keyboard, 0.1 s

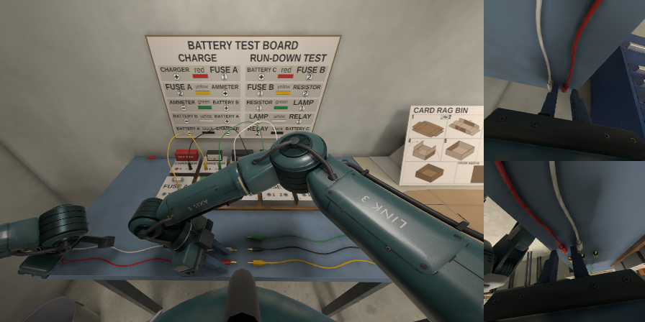R -48 447 168, 63 77 -7, 10 1 100, 24. L -478 447 169, -65 76 0, 0 0 -100, 24. Base. Head 0 38. Camera 470, 0 62 79, 100 0 0

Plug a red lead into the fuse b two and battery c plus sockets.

R> f2 w1 L> f3
